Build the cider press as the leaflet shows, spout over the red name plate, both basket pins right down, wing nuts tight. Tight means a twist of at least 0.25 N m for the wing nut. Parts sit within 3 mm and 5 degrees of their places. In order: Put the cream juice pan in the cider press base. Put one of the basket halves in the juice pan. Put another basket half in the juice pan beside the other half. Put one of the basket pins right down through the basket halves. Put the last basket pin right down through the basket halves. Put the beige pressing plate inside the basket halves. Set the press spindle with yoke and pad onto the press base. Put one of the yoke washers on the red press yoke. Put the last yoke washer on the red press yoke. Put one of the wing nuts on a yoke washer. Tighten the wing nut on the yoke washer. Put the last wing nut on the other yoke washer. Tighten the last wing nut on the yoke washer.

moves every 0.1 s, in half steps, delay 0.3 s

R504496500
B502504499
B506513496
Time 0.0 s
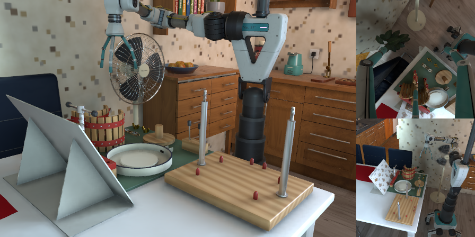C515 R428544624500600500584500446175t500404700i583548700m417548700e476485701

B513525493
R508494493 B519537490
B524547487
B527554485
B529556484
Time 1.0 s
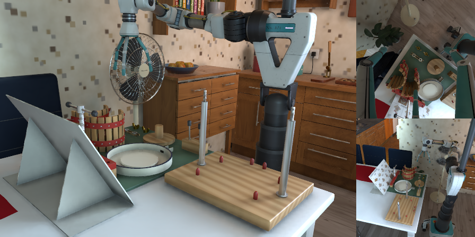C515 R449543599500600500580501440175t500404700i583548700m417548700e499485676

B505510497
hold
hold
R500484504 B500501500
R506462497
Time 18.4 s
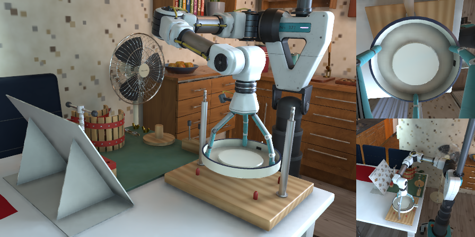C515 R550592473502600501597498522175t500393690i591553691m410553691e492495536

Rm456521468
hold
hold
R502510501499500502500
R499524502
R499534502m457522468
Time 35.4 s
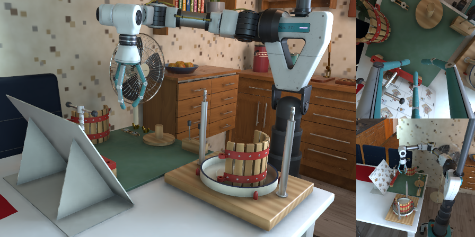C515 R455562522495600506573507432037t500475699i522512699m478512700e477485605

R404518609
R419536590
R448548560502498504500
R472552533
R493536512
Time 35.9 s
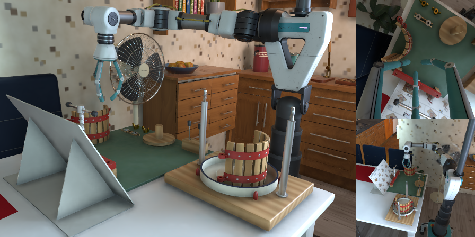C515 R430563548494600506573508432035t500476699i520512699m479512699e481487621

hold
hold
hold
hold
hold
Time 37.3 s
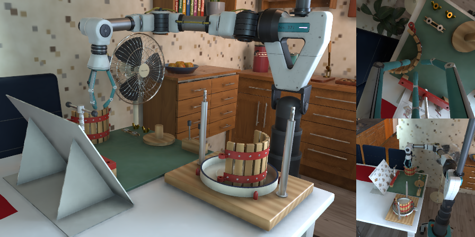C515 R423573556493599507574510433035t500476699i520512699m479512699e481490623

R503546502
R503542499
R503526499
hold
R504500500
Rt500502500i498499500m502499500
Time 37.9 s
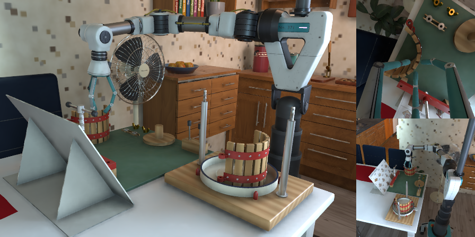C515 R423579556493600507573509432035t500476699i520512699m479512699e481492622

Rt500504500i496498500m504498500
Rt500504500
Rt500504500i496498500m504498500
Rt500504500i496497500m504498500
Rt500504500i496497500
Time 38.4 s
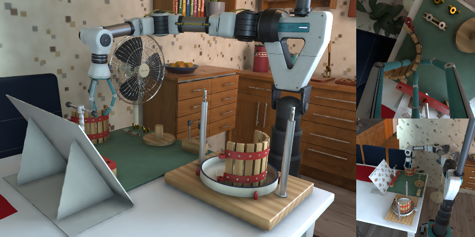C515 R423581556493600506573509432032t500478699i519511699m481511699e481492622

Rt500504500i500499500m500500501
Rt500504500i501500500m499500500
Rt500504500
Rt500504501
Rt500504500
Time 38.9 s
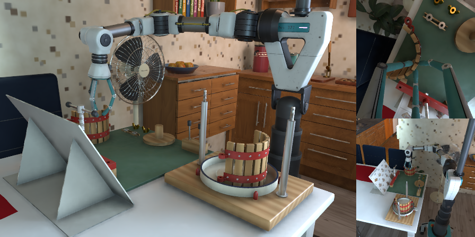C515 R423581556493600506573509432021t500484699i514509700m485509700e481492622

Rt500506498i491494497m509495497
Rt500522490i471482487m529483487
Rt500535481i455473473m545473474
R502494501t500541477i458471471m541471472
R503482499t500543476i463470474m540472472
R503470499t500541479i460471472
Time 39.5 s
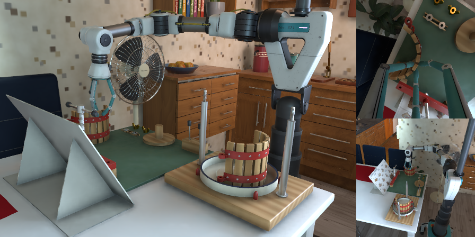C515 R423581556493600506573509432010t500489699i508508698m491508697e481492622

R504460500
R504462500
R504470500
Re498492496
R504490500502500501500
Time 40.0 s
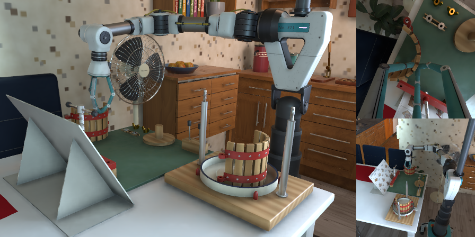C515 R423578556493600506573509432005t500491698i504508696m497509696e481492623

hold
hold
hold
R508474498500488500500
R515448497501472498500
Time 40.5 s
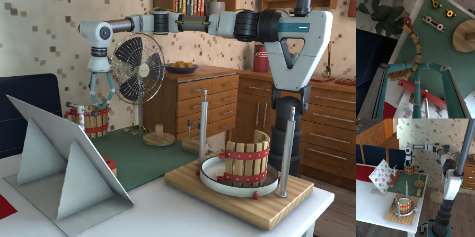C515 R423575556493600507573509432005t500491698i504508696m497509696e481490623

R526408494502452497500
R535380490503434495500
R548358484503420495500
R561350477502408492500
R578354468502402492500
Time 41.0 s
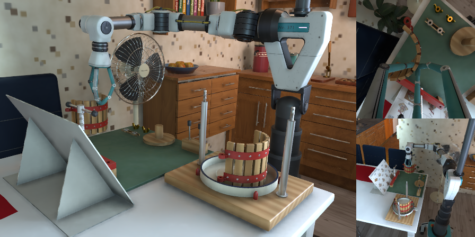C515 R425568556494600506582509443005t500491698i504508696m497509696e482489624

R592362455502400492500e499464486
R607380445503400495500e497460477
R619394436503402495500
R628412432501404494500
R633422428501406494500
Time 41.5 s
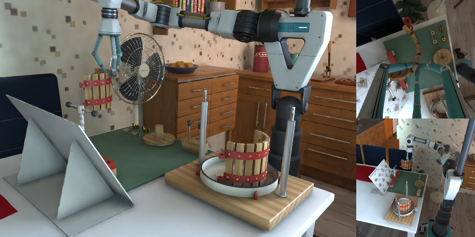C515 R438538550495600503600504506005t500491698i504508696m497509696e483483625

R635428424498406495500
R638432422498406495500
R639436420498406495500e494460437
R640442418498406496500e496458429
R639450413498406496500e499458421
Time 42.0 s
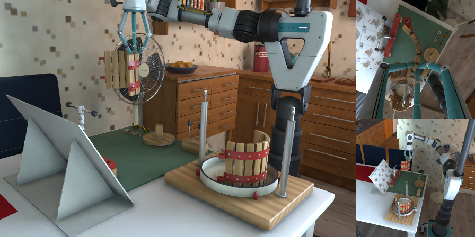C515 R464519535497600501570501571005t500491698i504508696m497509696e481475616

R640460411497406498500e500464410
R639470409497406498500e504466403
R640480407495408497500
R639488404495408497500
R634500406495410497500
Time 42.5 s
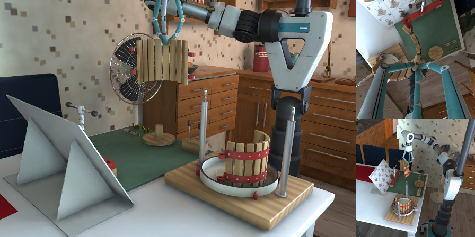C515 R494508516499600499507501600005t500491698i504508696m497509696e480465598

R618526417494422499500e513504404
R596554432494436499500e507520426
R563584458496458500500e498532460
R535604479498476499500
R516618493
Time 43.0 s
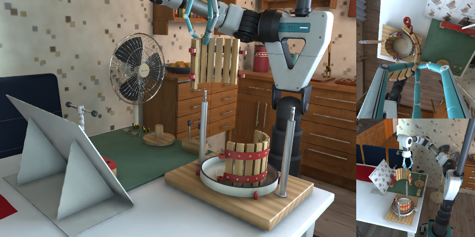C515 R522507495502600497443503582005t500491698i504508696m497509696e483461573

R507620499
R503620502
R502618501
R502618501e485554510
R504620500e488552505
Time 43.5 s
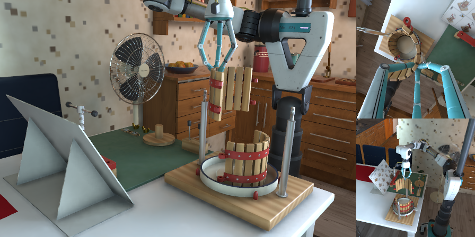C515 R531530489502600497428504569005t500491698i504508696m497509695e482469566

R504618500e491554504
R504614500e492556502
R503596502e494550503
R503574502e495538504
R503542502e496522507
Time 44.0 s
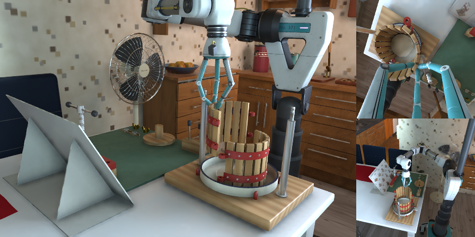C515 R531557489503600496428504569005t500491698i504508696m497509696e480481565

R503516499
hold
hold
R503496499498500499500
hold
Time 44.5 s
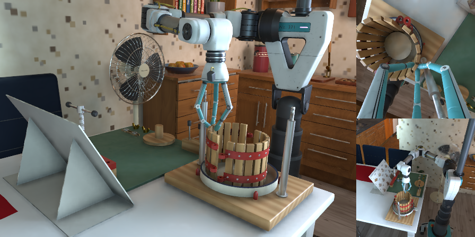C515 R531572489503600496428505569005t500491698i504508696m497509696e479488565

hold
R503496502
hold
R504498500
R510502499
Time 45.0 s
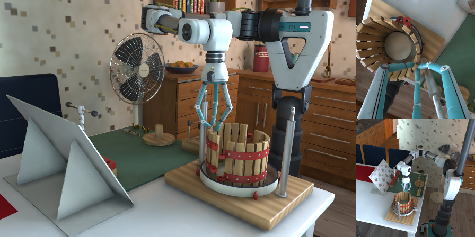C515 R531572489503600496428505569005t500491698i504508696m497509695e479489565

R517508494499500502500
R523508488
R525504484
R523500483502500501500
R520502486503500502500t500531485i468477480m530477481
R512502491t500511496i489492495m511492495
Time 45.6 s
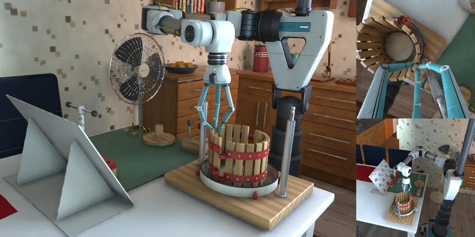C515 R532574488502600495428505569005t500491698i504508696m497509695e480489563

Rt500499500i501500500m499500500
Rt500499500i501501500m499501500
Rt500499500i501500500
hold
Rt500498500i501500500m499500500
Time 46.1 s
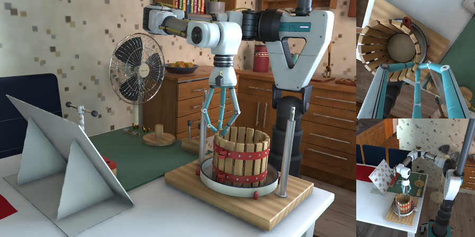C515 R535574486501600497428503569008t500490698i505509697m496510696e481489558

R504498500t500489501i509503501m489502502
Rt500486501i512502502m484503503
Rt500490501i512502502m485502503
Rm493500501
Rm498499501
Ri502500500
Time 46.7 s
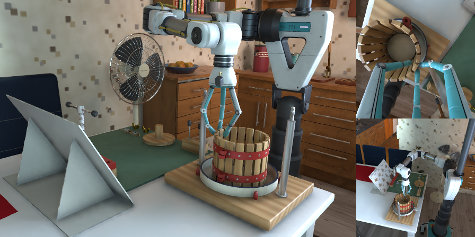C515 R535574486501600497428503569026t500479699i514512698m486512698e481489558

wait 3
R502498501
R502500501
hold
hold
R502498501
hold
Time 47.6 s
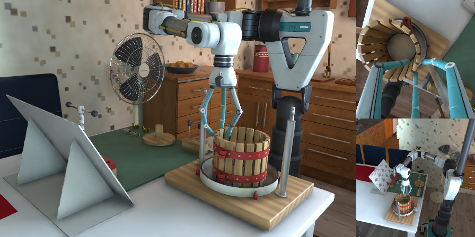C515 R535575486501600497428503569036t500475699i521513699m479512700e481489558

hold
R501496503496496495500
R499494502493492489500t500502500i498499500m503498499
R498494503493492489500t500504500i497498500m505497499
Rt500504500i497498500m505497500
Rt500504500i497498500
Rt500504500i497498500m503498500
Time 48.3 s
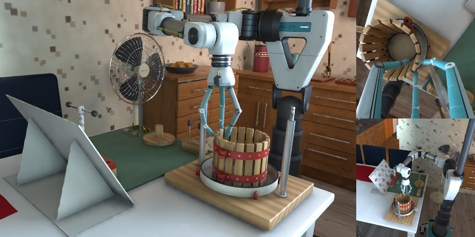C515 R535574486505600495426507567034t500476699i520512699m480511699e481490560

Rt500504500i497498500m504498500
Rt500504500i497498500m501500500
Rt500504500i497498500
Rt500504500i496498500
Rt500504500i501500500m499500500
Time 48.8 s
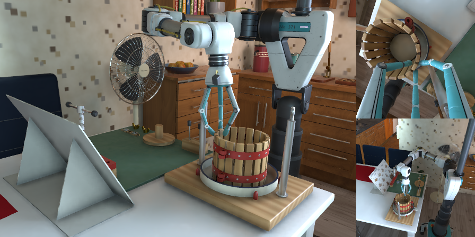C515 R535574486507600493425510566022t500483699i516509699m485509700e480491563

Rt500504500
Rt500506498i492494497m509494497
R503498499t500521491i470482487m529483487
Rt500535482i454472473m546473473
Rt500541478i457471471m542472472
R504494500t500542478i458471471m541471471
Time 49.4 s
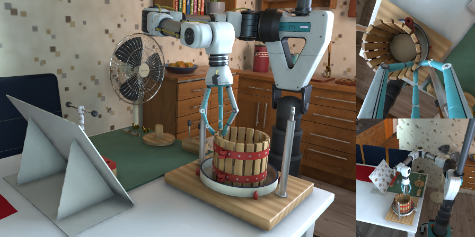C515 R535574486507600493425510566015t500488699i512508699m487509699e480491563

R504492500t500540479i459471470
hold
Rm541471471
hold
hold
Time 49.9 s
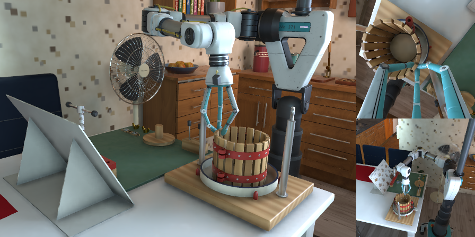C515 R535574486507600494425509566005t500490698i503508696m496508696e480491562

hold
hold
hold
R502494501
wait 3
R505498498504500500500
R505502498506500501500t500531486i468477480m532477480
R505502498506500501500t500511496i488492495m511492495
Rt500499500i501500500m499500500
Rt500499500i501501500m499501500
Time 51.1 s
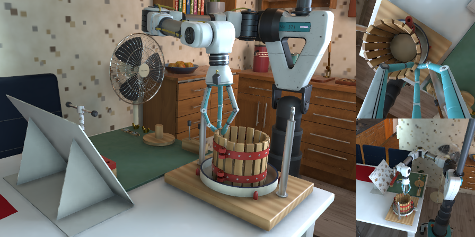C515 R535574486507600494425509566005t500490698i503508696m496508696e480491562

Rt500498500i501501500m499501500
hold
Rt500498500i501500500m499500500
Rt500491500i510503501m491503501
Rt500490501i513503502m488503502
Ri512502502m488502502
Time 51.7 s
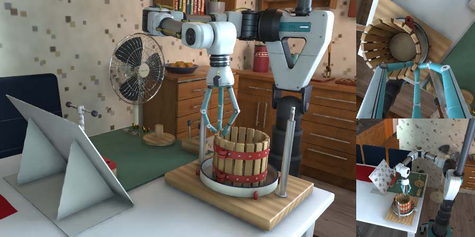C515 R535574486506600497425507566011t500487698i505510697m494510697e481491560

Rt500497501i507501501
hold
Rt500499500i502500500m498500500
hold
hold
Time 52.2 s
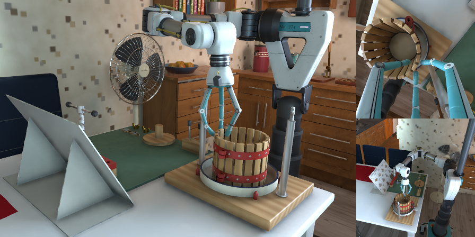C515 R535574486506600497425507566034t500476700i520512699m480512699e481491560

hold
hold
hold
R503500499
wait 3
R501476503
R502456508
R515442522500498500500
R535448540501494503500t500501500
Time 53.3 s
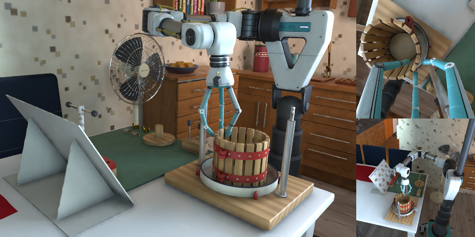C515 R535574486506600497425507566035t500476699i521512699m479512699e481491560

R564458566501488503500t500505499i494496499m506497499e496474516
R580468586501482503500t500501500i499499500m501500500e500474512
R564480605502480504500t500505499i494496499m506496499
R532488614502478504500t500499501i502501501m498501501
R480502620502478504500
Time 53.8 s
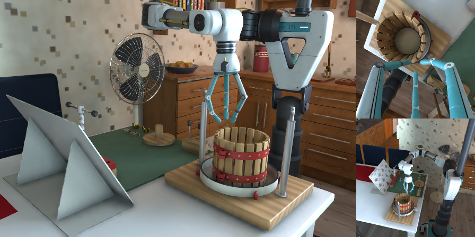C515 R542564494505600497422506563030t500478699i518510699m482511699e480486562

R438510621502476504500m498502501
R408516618504478505500i501501500
R398522612504480505500
R406538594504482505500
R424552574502486504500
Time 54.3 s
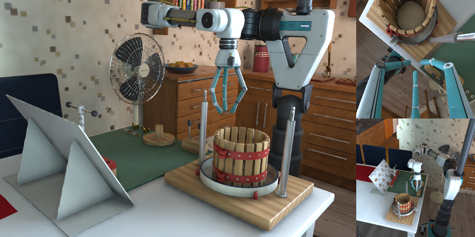C515 R541564518503600498413503549031t500478700i519511700m481511700e477485578

R453560547502490504500
R476554523
R494536506
hold
hold
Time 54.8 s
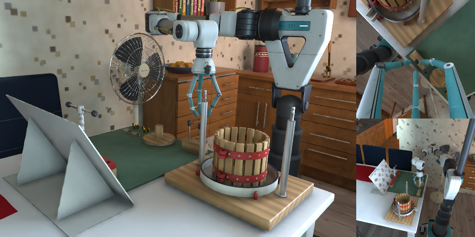C515 R524574536501600500408501539031t500478700i519511699m481511700e478491610

hold
hold
R502512501
R503526502
R503536502
R503532502
